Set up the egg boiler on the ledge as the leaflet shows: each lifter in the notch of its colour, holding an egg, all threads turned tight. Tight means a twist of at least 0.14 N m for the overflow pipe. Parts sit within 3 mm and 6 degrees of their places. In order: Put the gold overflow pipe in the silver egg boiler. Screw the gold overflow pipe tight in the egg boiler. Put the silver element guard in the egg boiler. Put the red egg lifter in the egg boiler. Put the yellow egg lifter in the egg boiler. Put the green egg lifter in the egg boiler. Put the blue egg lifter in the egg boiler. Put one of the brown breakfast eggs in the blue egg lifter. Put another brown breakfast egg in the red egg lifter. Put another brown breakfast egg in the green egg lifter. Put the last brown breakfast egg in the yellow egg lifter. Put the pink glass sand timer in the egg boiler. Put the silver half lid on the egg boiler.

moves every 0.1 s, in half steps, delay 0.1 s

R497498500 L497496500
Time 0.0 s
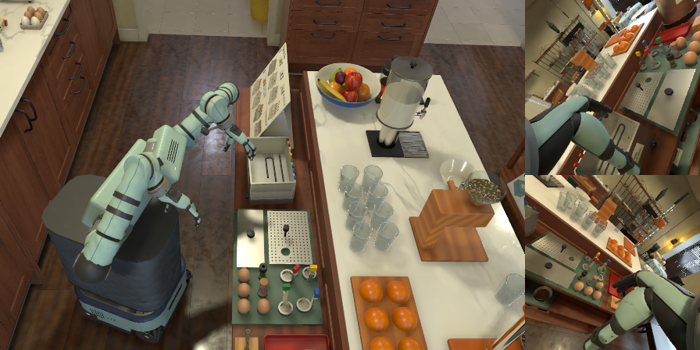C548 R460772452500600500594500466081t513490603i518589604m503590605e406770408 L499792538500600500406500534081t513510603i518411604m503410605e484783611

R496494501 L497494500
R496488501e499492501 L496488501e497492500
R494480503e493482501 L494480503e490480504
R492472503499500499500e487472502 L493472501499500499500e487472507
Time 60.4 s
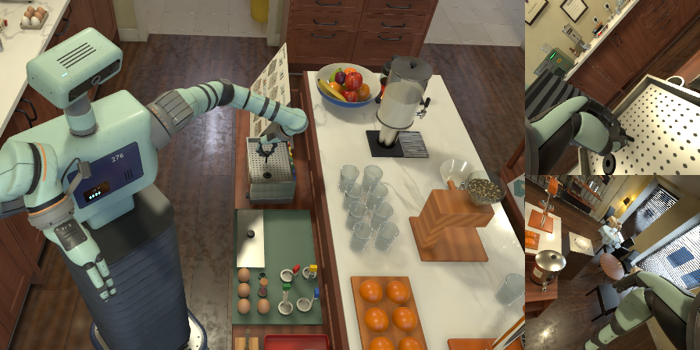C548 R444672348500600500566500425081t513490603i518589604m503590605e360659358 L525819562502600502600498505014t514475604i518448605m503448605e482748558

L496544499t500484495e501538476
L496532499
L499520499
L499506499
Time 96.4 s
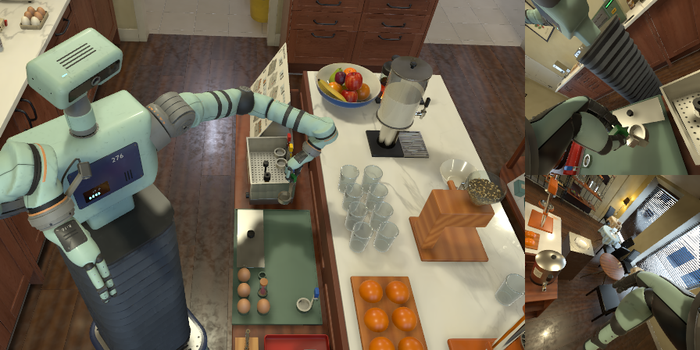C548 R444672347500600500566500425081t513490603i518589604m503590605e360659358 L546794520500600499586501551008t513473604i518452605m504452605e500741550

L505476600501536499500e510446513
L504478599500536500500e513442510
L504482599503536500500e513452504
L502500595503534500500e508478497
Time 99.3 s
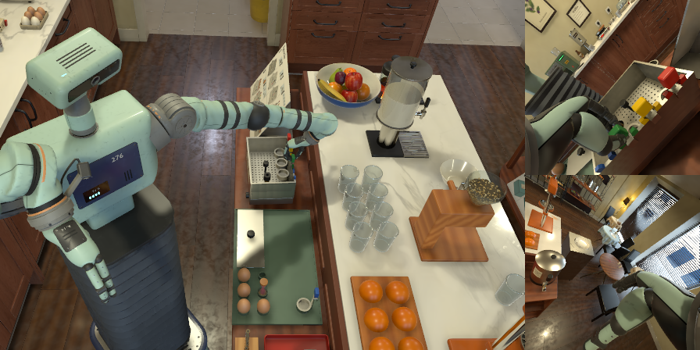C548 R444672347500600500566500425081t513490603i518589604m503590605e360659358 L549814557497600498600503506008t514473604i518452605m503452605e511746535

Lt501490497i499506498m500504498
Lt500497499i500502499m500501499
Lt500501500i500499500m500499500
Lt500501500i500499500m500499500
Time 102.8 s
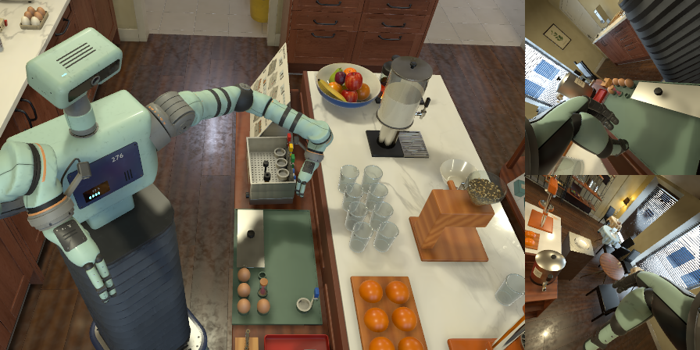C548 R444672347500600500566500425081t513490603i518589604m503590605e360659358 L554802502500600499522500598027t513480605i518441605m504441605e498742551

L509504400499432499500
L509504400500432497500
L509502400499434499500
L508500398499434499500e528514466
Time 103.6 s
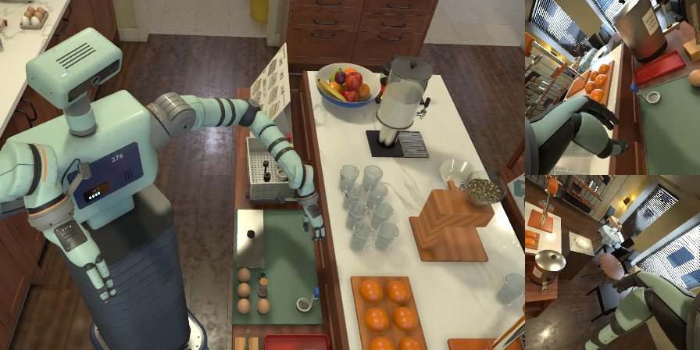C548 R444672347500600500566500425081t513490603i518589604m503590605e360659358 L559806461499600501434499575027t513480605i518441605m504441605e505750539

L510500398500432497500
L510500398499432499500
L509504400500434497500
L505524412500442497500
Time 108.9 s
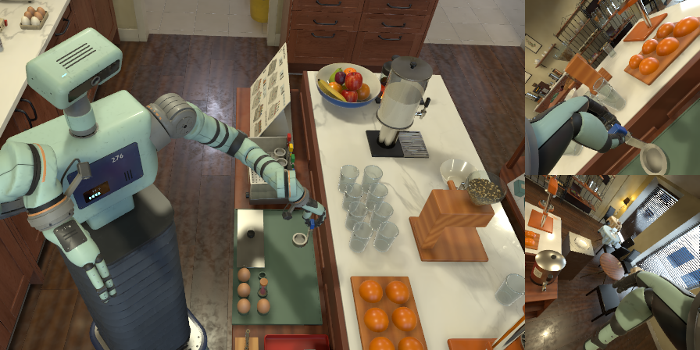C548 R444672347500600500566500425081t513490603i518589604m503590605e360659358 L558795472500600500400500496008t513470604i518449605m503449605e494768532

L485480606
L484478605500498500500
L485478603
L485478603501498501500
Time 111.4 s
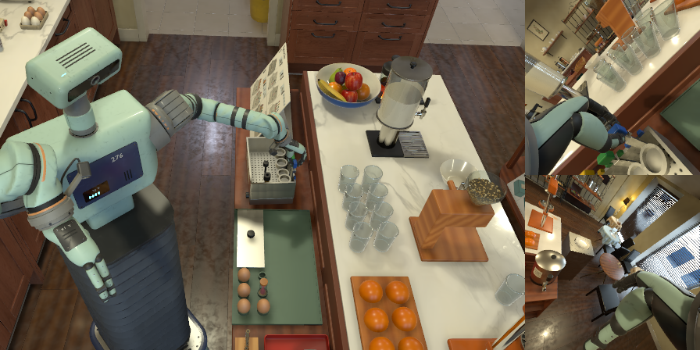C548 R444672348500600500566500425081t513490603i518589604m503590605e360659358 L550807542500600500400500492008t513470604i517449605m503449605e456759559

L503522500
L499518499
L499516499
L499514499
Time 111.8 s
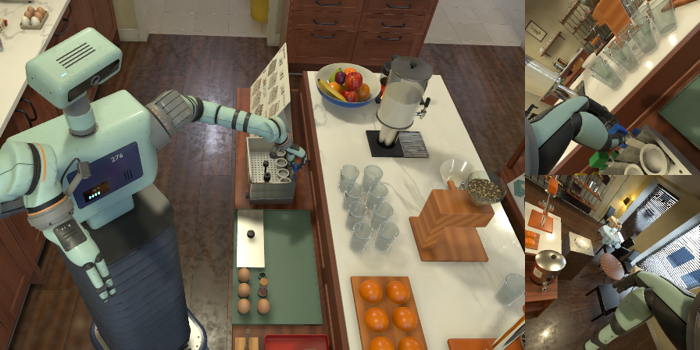C548 R444672348500600500566500425081t513490603i518589604m503590605e360659358 L551812542500600500400500493008t513470604i517449605m503449605e457761557

L499506499
hold
hold
Lt500491497i500506498m500503499
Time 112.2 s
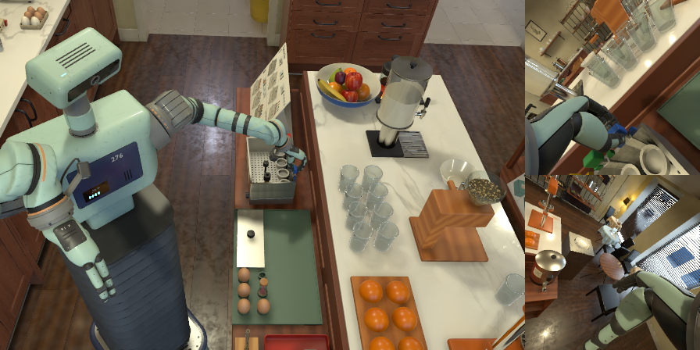C548 R444672348500600500566500425081t513490603i518589604m503590605e360659358 L551814542500600500400500494008t513470604i518449605m503449605e457762557

Lt500497499i500502499m500501499
Lt500501500i500499500m500499500
Lt500501500i500498500
Lt500501500i500498500m500498500
L499498499t500502500i500497500m500497500
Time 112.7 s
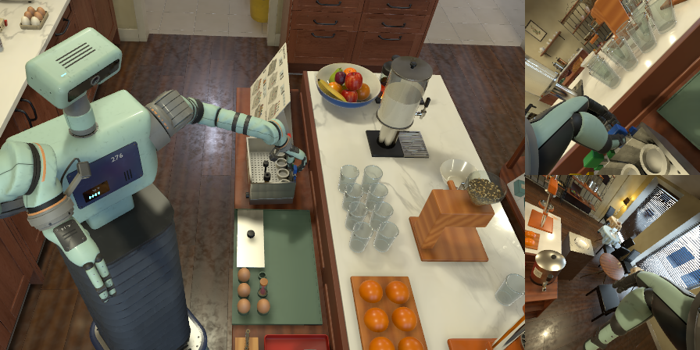C548 R444672348500600500566500425081t513490603i518589604m503590605e360659358 L551814542500600500400500493012t513473604i518448605m503448605e457762557

Lt500506500i500496500m500495500
Li500496500
hold
hold
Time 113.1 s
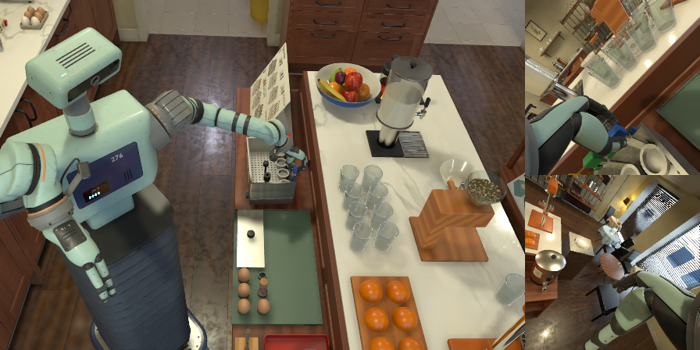C548 R444672348500600500566500425081t513490603i518589604m503590605e360659358 L551814541500600500400500493021t512478604i518444605m503443605e457762557

hold
hold
L497470500e497494506
L493444496t500503500i500497500m500497500
L484434479500502503500t500508500i500492500m500492500
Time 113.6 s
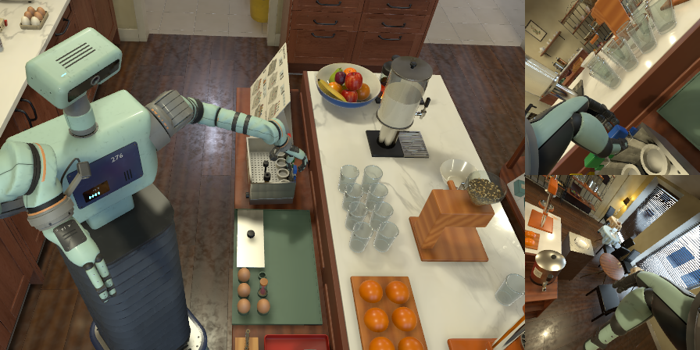C548 R444672348500600500566500425081t513490603i518589604m503590605e360659358 L551810541500600500400500493023t512478604i518443605m503443605e456760558

L474436458500502506500t500513500i500487500m500487500
L465464432500502508500
L461498414501502510500
L460514407500504511500
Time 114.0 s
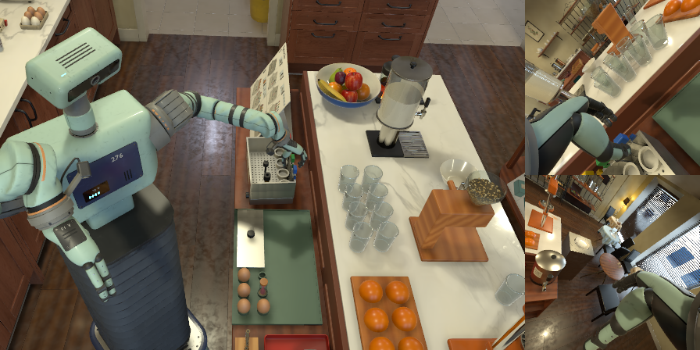C548 R443672348500600500566500425081t513490603i518589604m503590605e360659358 L545801530495600500400495495047t512490604i518431605m503431605e456759559

L460518404500504511500
L460520404500502511500
L458520406500504511500
L458520406500504511500e517542457
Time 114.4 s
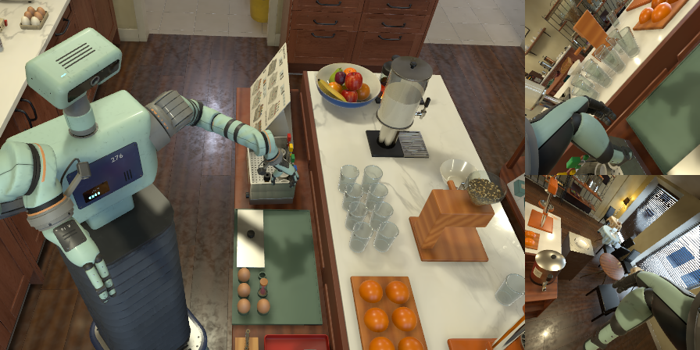C548 R444672347500600500566500425081t513490603i518589604m503590605e360659358 L537805512489599501401489496050t512492604i518430605m503429605e459764555

L458520406500504511500
L458520406501504510500
L458520406501502510500
L460518407500502511500
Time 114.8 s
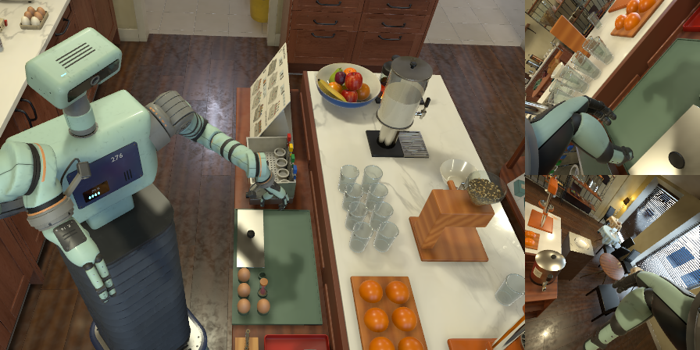C548 R444672347500600500566500425081t513490603i518589604m503590605e360659358 L526811489480598503402480499050t512492604i518430605m503429605e463776540

L460518407500504511500
L458520408500504511500
L458520408500504511500
L458522408501504510500
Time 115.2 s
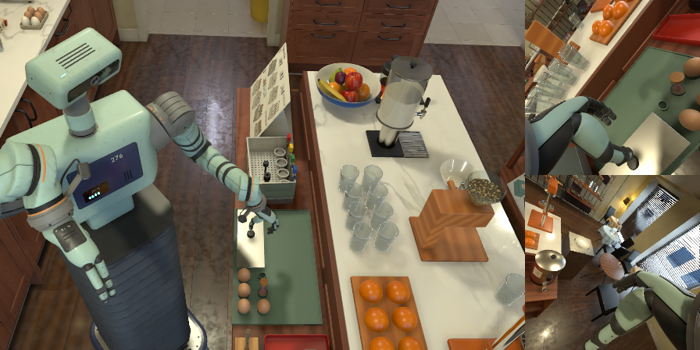C548 R444672347500600500566500425081t513490603i518589604m503590605e360659358 L517816468472596504404472501050t512492604i518430605m503429605e464785524

L461526411500504508500
L468540427499502507500e507512450
L474554446500502506500e512504473
L484552470
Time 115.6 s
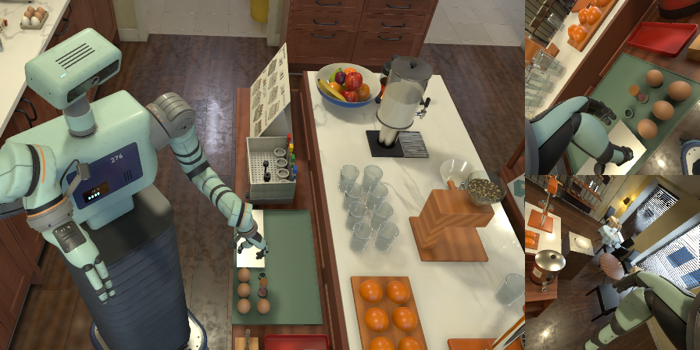C548 R443672347500600500566500425081t513490603i518589604m503590605e360659358 L509824450467594506406466503050t512492604i518430605m503429605e465788511

L494542492499500501500
L499522501
hold
L499498501
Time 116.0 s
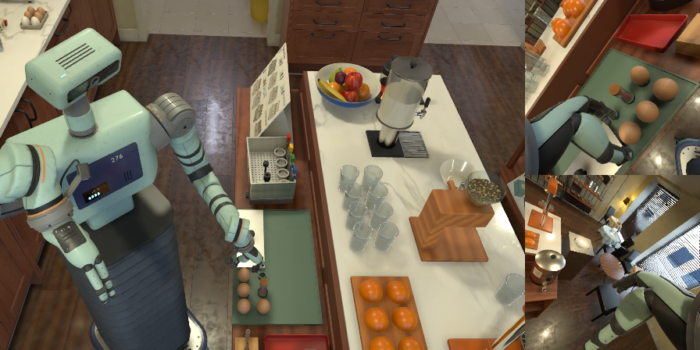C548 R444672347500600500566500425081t513490603i518589604m503590605e360659358 L508832447465594506406465504050t512492604i518430605m503429605e466788512

L499498501
L499500501
L499512501
L500526503
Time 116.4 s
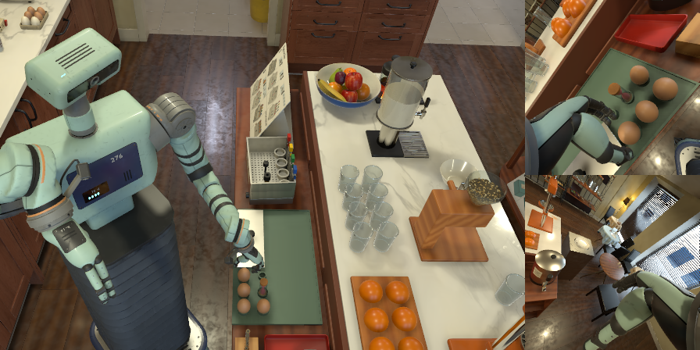C548 R443672347500600500566500425081t513490603i518589604m503590605e360659358 L507834447465594506406465504050t512492604i518430605m503429605e466788512

L500534503
L499538501
L499534501
L499526501
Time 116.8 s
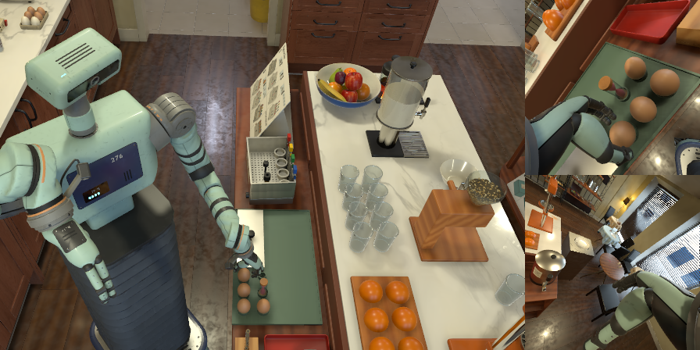C548 R444672347500600500566500425081t513490603i518589604m503590605e360659358 L508842447465594506406465503050t512492604i518430605m503429605e468788513

L499512501
hold
L499498501
Lt500497500i500503500m500503500
Lt500494500i500505500m500505500
Li500505500
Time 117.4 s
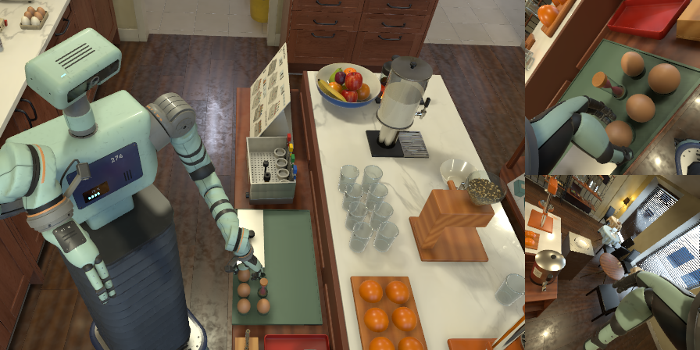C548 R444672347500600500566500425081t513490603i518589604m503590605e360659358 L508844447465594506406465504047t512491604i518431605m503431605e468788513

Lt500495500i500505500m500505500
Lt500501500i500505500m500505500
Li500505500m500505500
Lt500497500i500501500m501500500
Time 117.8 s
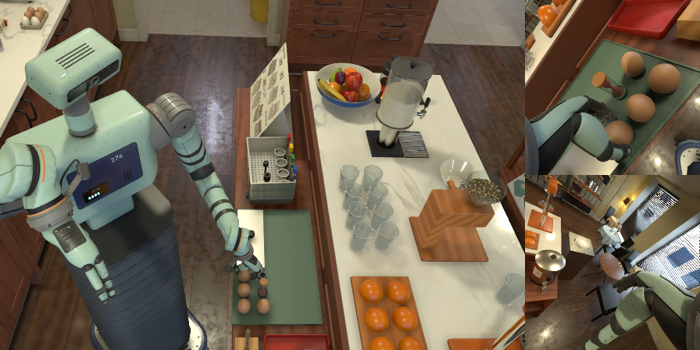C548 R444672347500600500566500425081t513490603i518589604m503590605e360659358 L508844447465594506406465504040t512488605i518436605m503436605e468788513

Lt501491499i500502500
Lt501486498i500504499m500501499
Lt501488498i500506499m500503499
Lt500492499i500505499m500504499
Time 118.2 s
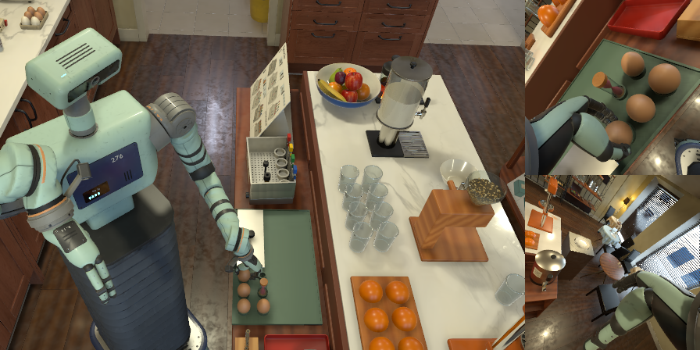C548 R444672347500600500566500425081t513490603i518589604m503590605e360659358 L508844447465594506406465504037t513485604i518436605m504435605e468788513

hold
Li499506499
Lt501493499
hold
L499492501
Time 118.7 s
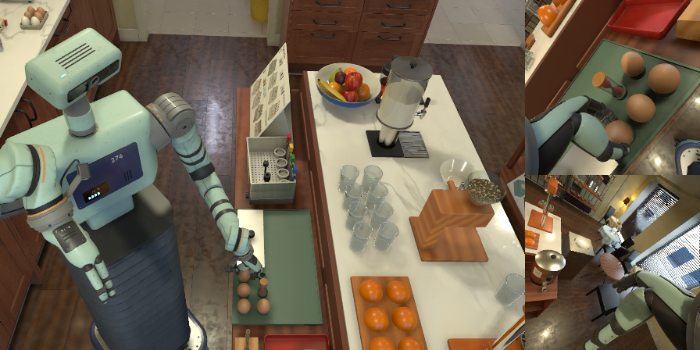C548 R444672347500600500566500425081t513490603i518589604m503590605e360659358 L508844447465594506406465504037t513486604i518436605m504435605e468788513

L500470503e501500504
L500444506500498500500e496500504
L504426521500490500500
L513420541500478500500t500490499i500506499m500504499
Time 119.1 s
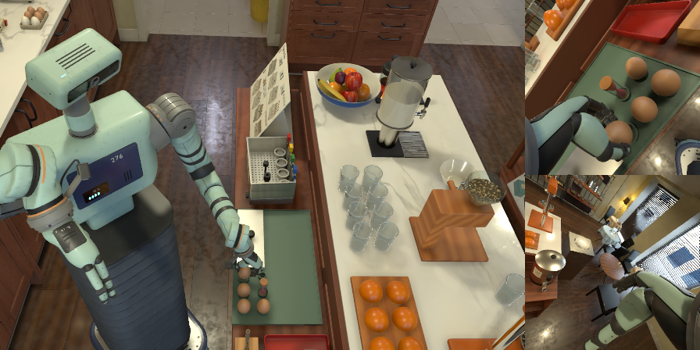C548 R444672347500600500566500425081t513490603i518589604m503590605e360659358 L508836448465594505406465502037t513486604i517436605m504435605e466788513

L523436568500462500500i500507499
L529454590501448501500t500489498
L532466602503442500500m500505499e473500516
L532470604503440500500e487496524
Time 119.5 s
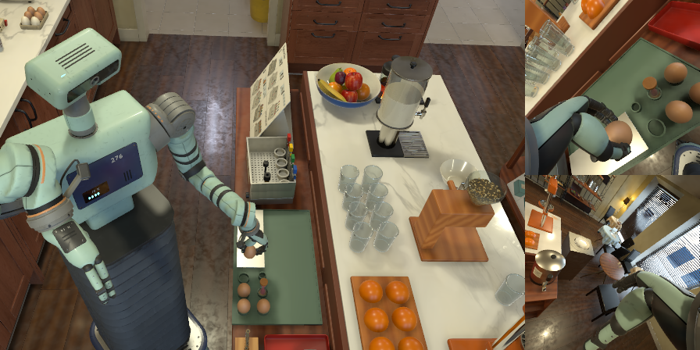C548 R443672347500600500566500425081t513490603i518589604m503590605e360659358 L513824463465593493410465473037t512485604i518437605m504435605e458788516

L535470604503440500500e493494521
L535470604503442500500e497496511
L533470603503442500500e503496508
L533468603503440500500e509500503
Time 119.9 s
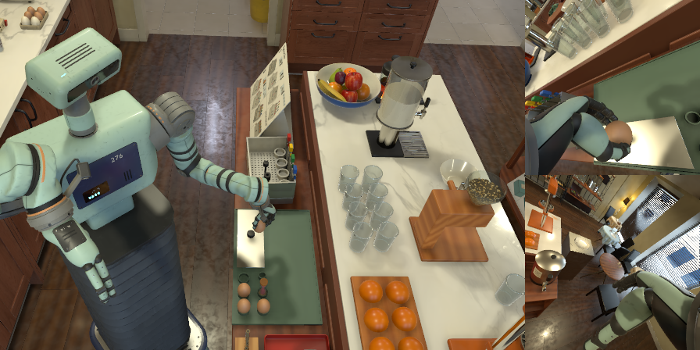C548 R444672347500600500566500425081t513490603i518589604m503590605e360659358 L521818486471594480431465436037t512485604i518437605m503436605e457787520

L533468603501440501500e515500493
L533470603501440501500e521506476
L536466603504440499500e532514428
L535468602504440499500e554514385
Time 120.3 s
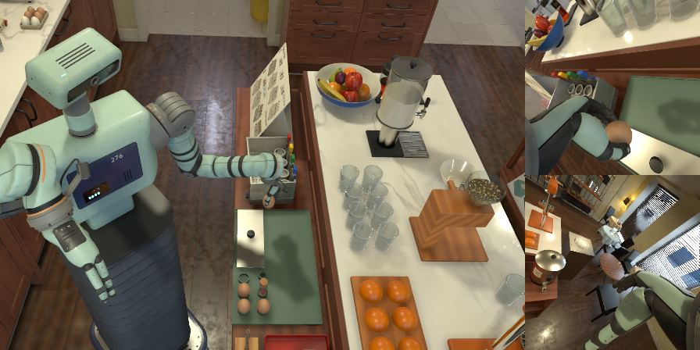C548 R443672347500600500566500425081t513490603i518589604m503590605e360659358 L530811508482593469467465413037t512485604i518437605m503436605e462789512

L529472599501440501500e575500398
L526476596503442503500e584484446
L528490595504444501500e575478489
L528510589504448501500e560478516
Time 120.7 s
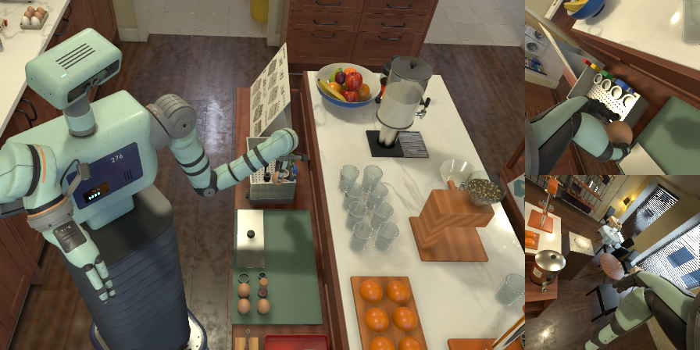C548 R444672347500600500566500425081t513490603i518589604m503590605e360659358 L537806530496593464508464407037t512485604i518437605m503436605e480786498

L519538569503460500500e529488528
L512560545503474500500e496498538
L504560524504486499500
L500548508
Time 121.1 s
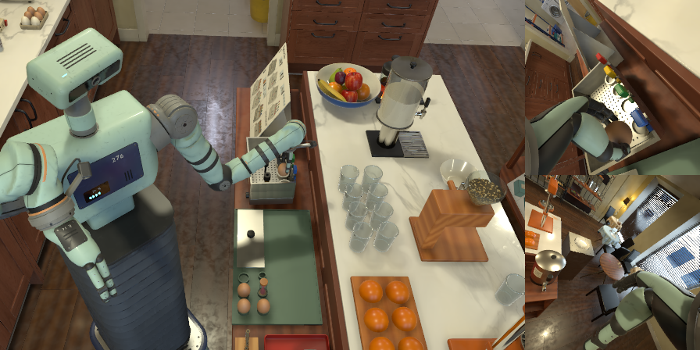C548 R444672348500600500566500425081t513490603i518589604m503590605e360659358 L542816543504594465533466412037t512485604i518437605m503436605e482785505

L496526501t502489499
hold
Lt502491499i500506499m500504499
Lt501493499i500505499m500503499
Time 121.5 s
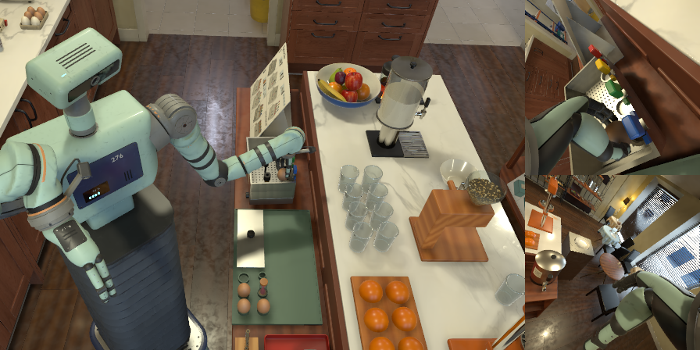C548 R444672347500600500566500425081t513490603i518589604m503590605e360659358 L542821543505594466533466412037t513486604i518437605m503436605e480785507

L500500500
L507510499t500492499
L513520496
L510526496
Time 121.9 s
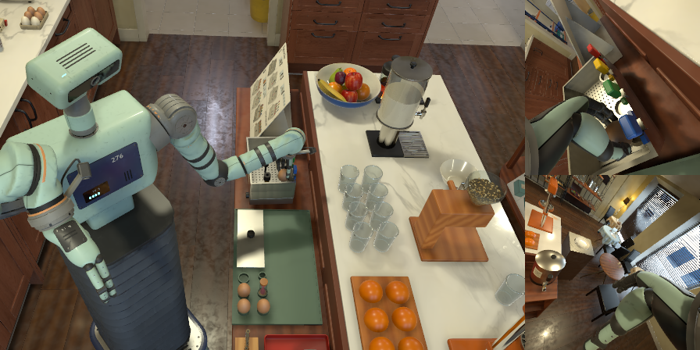C548 R444672347500600500566500425081t513490603i518589604m503590605e360659358 L543824543505594466533466412037t513486604i518437605m503436605e480785508

L506524497t500490499i499506500
L503520500499500499500t500489498i499507499m500504499
L500516500t500491498i500506499
L497508500t501493499i500505499m500503500
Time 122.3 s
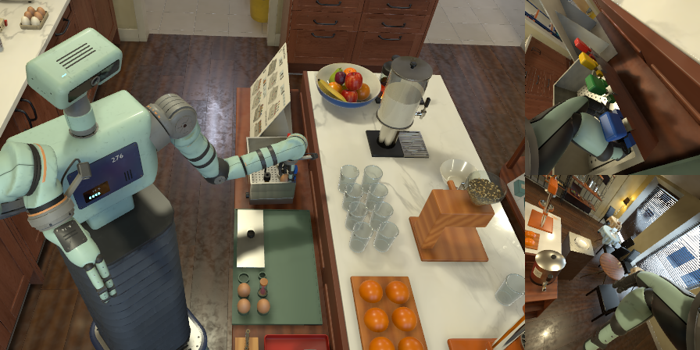C548 R444672347500600500566500425081t513490603i518589604m503590605e360659358 L545829543505594466533466412037t512485604i518437605m503436605e480785510

Lt502491499i500505499m500504499
Li500506499
Lt501489499
Lt501491499i500505499
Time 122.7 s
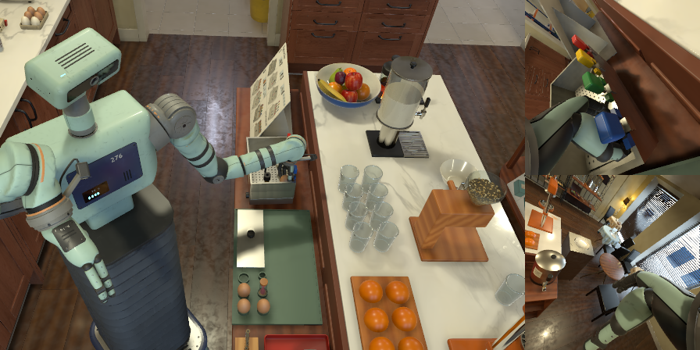C548 R443672347500600500566500425081t513490603i518589604m503590605e360659358 L544830542506594466533466412037t513486604i518437605m503436605e479785510

Lt500497500i500502500m500501500
Lt500501500i500499500m500499500
Lt500502500i500499500m500499500
Lt500502500i500498500m500498500
Lt500502500i500497500m500497500
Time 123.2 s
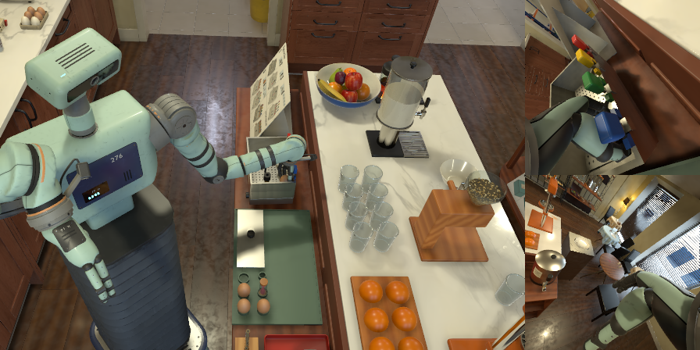C548 R443672347500600500566500425081t513490603i518589604m503590605e360659358 L544830542506594466533466412040t512488604i518436605m503435605e479785510

Lt500503500i500497500m500496500
L500498500t501503500m500498500
Lt501503500
hold
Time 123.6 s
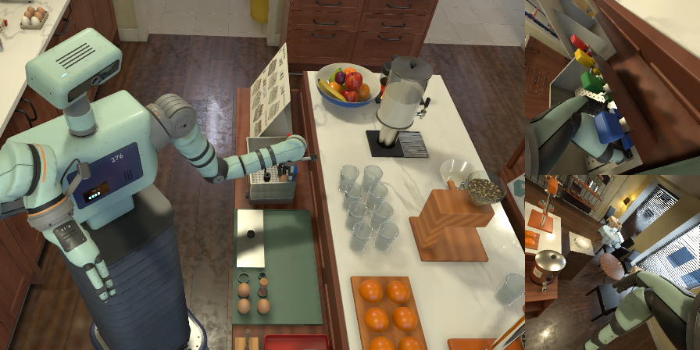C548 R444672347500600500566500425081t513490603i518589604m503590605e360659358 L544830542506594466533466412045t512490604i518433605m503431605e479785510

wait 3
Lt500502499
Lt500503499
hold
Lt500503500
L500492500
L499474501
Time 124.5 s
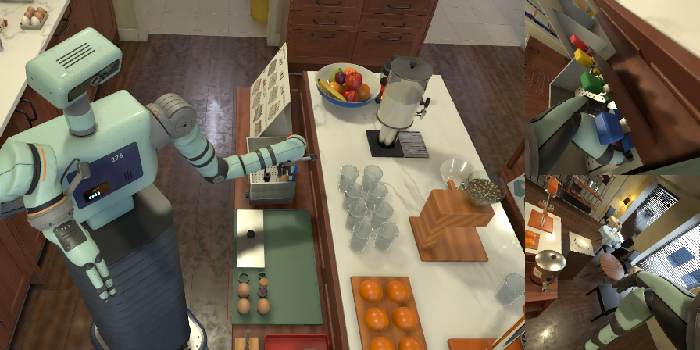C548 R444672348500600500566500425081t513490603i518589604m503590605e360659358 L545830543506594465533466412047t513491604i518433605m503431605e480785510

L496452504t500504500i500497500m500498500
L496430501e518496481
L496422496501508501500t500501500
L490438476501530501500t500498500
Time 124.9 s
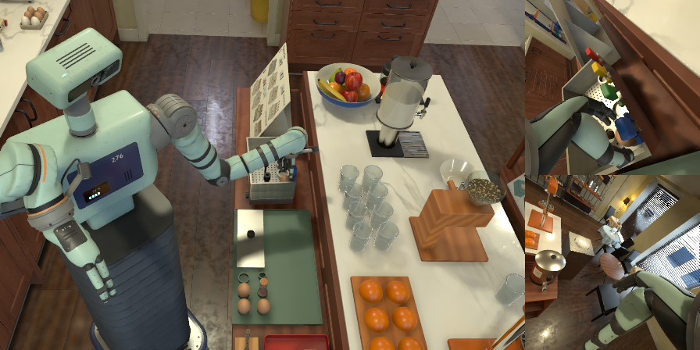C548 R444672347500600500566500425081t513490603i518589604m503590605e360659358 L544819543506594466532466412052t513494604i518430605m503430605e482785507

L483462455499552501500
L480484444499562501500i499500500e453516499
L480496441500566500500e445516516
L480502441500568500500e445514522
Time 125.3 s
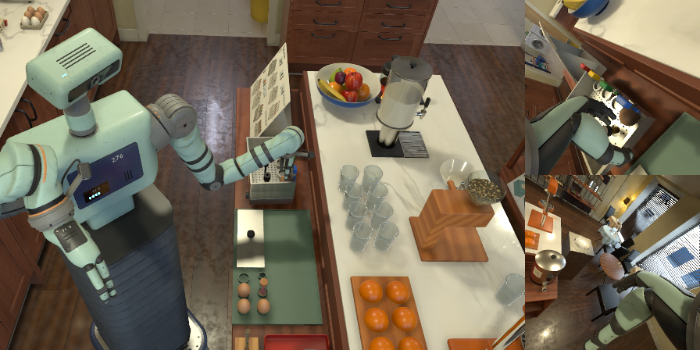C548 R444672347500600500566500425081t513490603i518589604m503590605e360659358 L540812531490594468490467406050t513492604i518430605m503430605e474787505

L478504442499568501500e448510524
L480504441499566501500e452504529
L481504439497566500500e456500533
L481504439497566500500e462494550
